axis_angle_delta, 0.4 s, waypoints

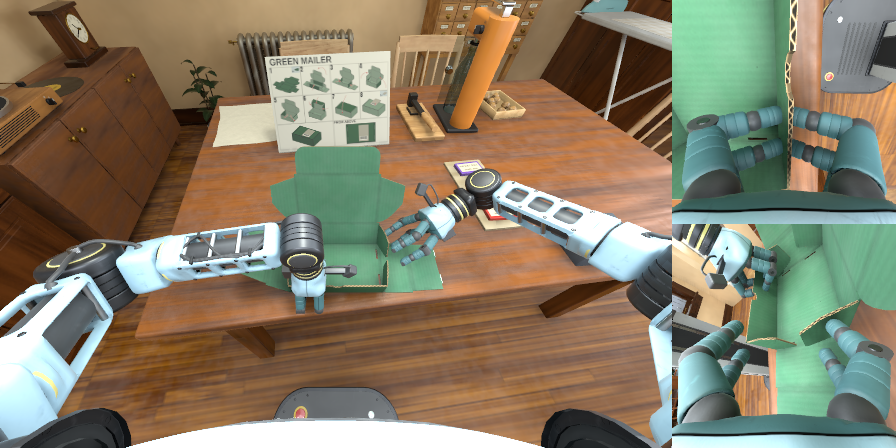R 439 -140 83, -34 81 -48, 81 -1 -59, 85, tips 18 -50 131, 19 51 131, -19 50 131, -19 -49 131. L 353 51 23, 5 0 -100, -100 1 -5, 0, tips 19 6 107, 19 -7 107, -19 -7 106, -19 6 106. Base. Head 0 52. Camera 127 -2 558, 62 0 -79, 0 -100 0

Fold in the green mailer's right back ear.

right position: 0.2 4.7 -0.2; rotation: 0.70 0.18 0.69 0.5; gripper: 8.1; thumb: 0.0 0.0 0.0; index: 0.0 -0.3 0.1; middle: 0.0 0.0 0.0; ring: 0.0 0.0 0.0
left position: -0.1 0.0 -0.6; rotation: 0.14 0.98 -0.14 0.7; thumb: 0.0 -1.1 -1.0; index: 0.0 1.8 -1.5; middle: 0.0 1.7 -1.4; ring: 0.0 -1.7 -1.7
